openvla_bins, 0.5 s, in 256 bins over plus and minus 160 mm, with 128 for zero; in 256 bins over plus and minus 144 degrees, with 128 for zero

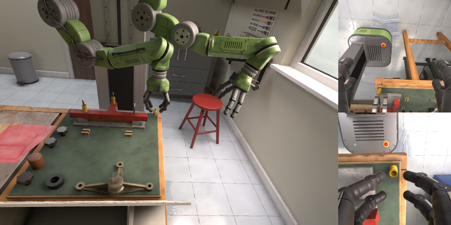R -59 -22 790, -11 83 55, 99 5 13, 27, tips 18 -21 146, 18 21 147, -18 22 146, -18 -22 146. L 231 -39 754, -48 75 45, 11 56 -82, 126, tips 18 74 147, 18 -74 147, -18 -74 147, -18 74 147. Base. Camera 487, 12 -83 -55

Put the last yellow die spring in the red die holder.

125 143 137 128 128 128 54 128 128 128 128 128 128 128 128 128 128 128 128 128 128 128 128 128 128 255 128 128 128 128 128 128 128 128 128 128 128 128 128 128 128
